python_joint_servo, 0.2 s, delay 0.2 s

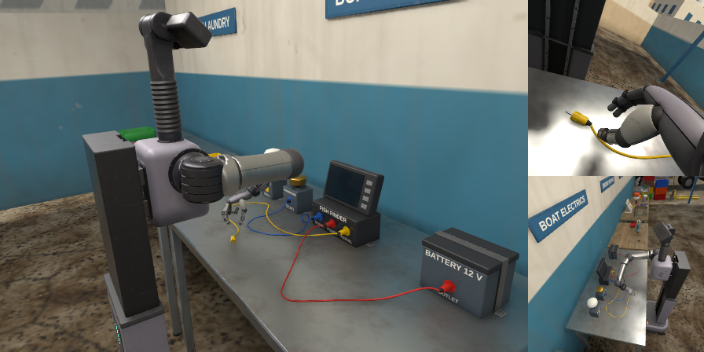R joints 87 -5 67 75 144 78 102, 279 141 875, -30 -29 -91, -85 51 12, 28, tips 12 19 105, 20 59 105, 5 60 106, -8 34 56. Torso joints 782. Base. Camera -225 -964 1433, 47 82 -31, 86 -51 -5
arm.servo_j([1.523, -0.086, 1.169, 1.314, 2.508, 1.370, 1.781])
arm.gripper.move(0.028)
arm.move_thumb(0.012, 0.019, 0.105)
arm.move_index(0.020, 0.059, 0.105)
arm.move_middle(0.005, 0.060, 0.106)
arm.move_ring(-0.008, 0.034, 0.056)
torso.move(0.782)
base.move(0.000, 0.000, 0.000)

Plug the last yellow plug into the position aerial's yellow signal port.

arm.servo_j([1.512, -0.003, 1.136, 1.426, 2.491, 1.250, 1.829])
